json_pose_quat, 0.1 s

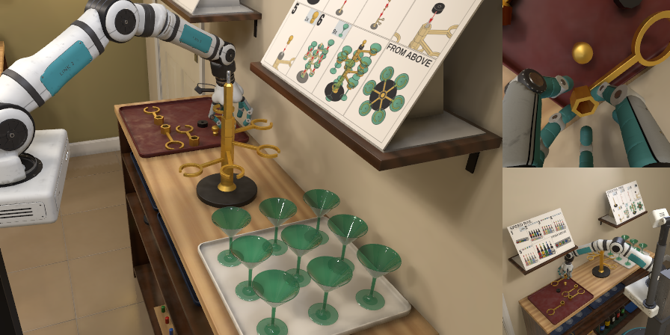R 651 457 926, 18 15 -97, 97 14 20, 69, tips 0 -39 146, 21 -5 149, 26 36 146, -26 36 147, -20 -5 148. Base. Camera 351 -1014 1587, 21 85 -49, 97 -23 4
{"arm": {"position": [0.651, 0.457, 0.926], "rotation": [0.020, 0.645, 0.755, 0.118], "gripper": 0.069, "thumb": [0.000, -0.039, 0.146], "index": [0.021, -0.005, 0.149], "middle": [0.026, 0.036, 0.146], "ring": [-0.026, 0.036, 0.147], "little": [-0.020, -0.005, 0.148]}, "base": [0.000, 0.000, 0.000]}

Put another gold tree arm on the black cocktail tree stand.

{"arm": {"position": [0.651, 0.456, 0.928], "rotation": [0.020, 0.645, 0.755, 0.117], "gripper": 0.070, "thumb": [0.000, -0.039, 0.147], "index": [0.004, -0.004, 0.141], "middle": [0.026, 0.036, 0.147], "ring": [-0.026, 0.036, 0.146], "little": [-0.003, -0.004, 0.139]}}
